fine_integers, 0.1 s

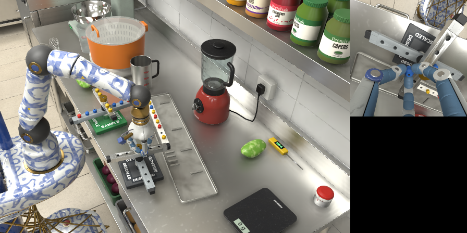R 380 -276 160, 0 0 -100, 20 98 0, 12, tips 0 -13 146, 12 7 146, -12 7 146. Base. Camera 27 -1113 1107, 38 65 -65, 87 -49 2
37991,-27552,16007,-3236,-31246,-68,1150,0,-1300,14618,1214,707,14638,-1234,703,14636,0,0,0

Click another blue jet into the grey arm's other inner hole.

37458,-28169,12287,-2914,-31231,3,0,0,-240,14063,-172,-103,13842,47,-86,13858,1,-7,-4
